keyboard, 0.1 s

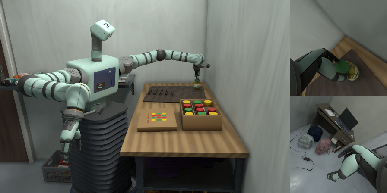R -255 404 656, 0 100 1, -27 0 -96, 38, tips 12 5 104, 13 73 105, 5 37 62. L 400 455 1797, 0 100 0, -5 0 -100, 24, tips 13 -13 105, 13 -63 105, 5 -37 58. Base. Camera 546, -1 31 95, 100 4 0

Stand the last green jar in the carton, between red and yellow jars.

L> r17 x15 middle 0 0 -2
